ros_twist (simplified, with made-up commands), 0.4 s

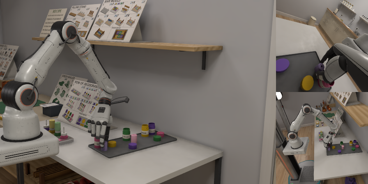R 477 29 47, -3 -3 -100, -72 -69 4, 22, tips 21 36 177, 22 98 178, 9 62 105, -14 57 94, -30 56 84. Base. Camera -337 -1416 626, 57 80 -19, 82 -58 1

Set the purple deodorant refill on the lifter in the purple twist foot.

twist: {linear: {x: 0.000, y: 0.000, z: 0.000}, angular: {x: 0.00, y: 0.00, z: 0.00}}
gripper: {position: 0.012}
thumb: {thumb_x: 0.000, thumb_y: 0.012, thumb_z: 0.000}
index: {index_x: -0.001, index_y: -0.020, index_z: 0.001}
middle: {middle_x: 0.000, middle_y: 0.000, middle_z: 0.000}
ring: {ring_x: 0.000, ring_y: 0.000, ring_z: 0.000}
little: {little_x: 0.000, little_y: 0.000, little_z: 0.000}
cmd_vel: {linear: {x: 0.000, y: 0.000}, angular: {z: 0.000}}
